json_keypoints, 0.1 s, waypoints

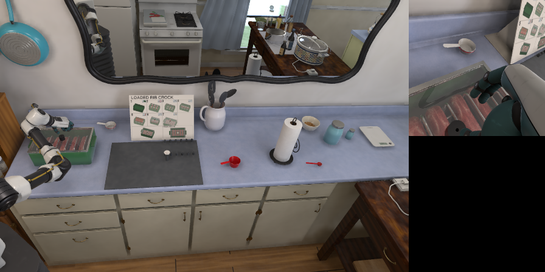R 413 -683 183, 21 -7 -97, -28 -96 1, 45, tips 15 17 124, 23 77 126, 6 77 125, -10 40 66, -21 39 59. Base. Camera -893 -45 1312, 37 -65 -66, -83 -55 7
{"arm": {"points": [387.3, -674.4, 299.8, 421.9, -651.7, 182.6, 403.6, -713.8, 183.0], "thumb": [15.2, 16.9, 124.4], "index": [23.5, 76.7, 125.7], "middle": [6.3, 76.6, 125.3], "ring": [-9.7, 40.4, 66.2], "little": [-21.4, 39.5, 59.4]}, "base": [0.0, 0.0, 0.000]}

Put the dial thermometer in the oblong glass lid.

{"arm": {"points": [373.6, -707.3, 303.2, 395.9, -678.7, 184.3, 385.9, -742.8, 184.7], "thumb": [15.2, 16.4, 124.4], "index": [23.9, 77.5, 125.7], "middle": [6.2, 77.7, 125.2], "ring": [-9.8, 40.0, 65.7], "little": [-20.9, 39.6, 58.7]}, "base": [0.3, 0.3, 0.000]}
